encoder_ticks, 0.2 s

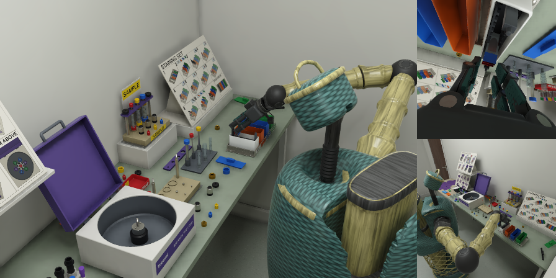R joints 146 66 39 130 -104 -43 46, 687 -266 913, 65 27 -71, -39 92 0, 33. Torso joints 432. Base. Camera -598 977 1922, 66 -55 -52, -65 -76 -2
3706,2794,2495,3528,864,1554,2574,33,432,0,0,2048

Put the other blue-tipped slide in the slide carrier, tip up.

3707,2795,2495,3527,866,1554,2572,41,432,0,0,2048
